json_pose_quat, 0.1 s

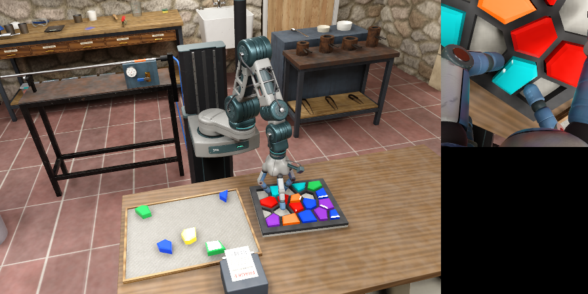R 430 173 841, 0 0 -100, -11 -99 0, 42, tips 0 -30 157, 108 0 150, 0 31 157, -108 0 150. Base. Camera 1409 -202 1729, -82 14 -55, 20 98 -5
{"arm": {"position": [0.430, 0.173, 0.841], "rotation": [0.000, -0.999, 0.053, 0.000], "gripper": 0.042, "thumb": [0.000, -0.030, 0.157], "index": [0.108, 0.000, 0.150], "middle": [0.000, 0.031, 0.157], "ring": [-0.108, 0.000, 0.150]}, "base": [0.000, 0.000, 0.000]}

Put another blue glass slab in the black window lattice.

{"arm": {"position": [0.430, 0.172, 0.852], "thumb": [0.000, -0.031, 0.157], "index": [0.120, 0.000, 0.141], "ring": [-0.122, 0.000, 0.140]}}
